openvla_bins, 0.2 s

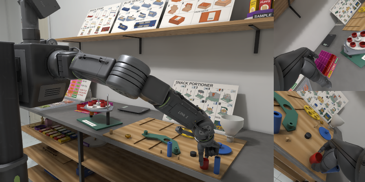R 255 263 760, -1 99 16, 64 -12 76, 22, tips 13 15 105, 13 63 106, 5 37 62, -9 34 55, -18 33 50. L -472 -144 1383, -1 99 16, -81 9 -58, 54, tips 13 6 104, 12 -85 105, 5 -36 62, -8 -34 55, -18 -32 50. Base. Camera 420, 1 -99 -16

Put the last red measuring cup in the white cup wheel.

128 128 128 128 128 128 49 128 130 128 128 125 128 128 128 128 128 128 128 128 128 128 128 128 128 128 128 128 172 128 128 128 128 128 128 128 128 128 128 128 128 128 128 128 128 128 128
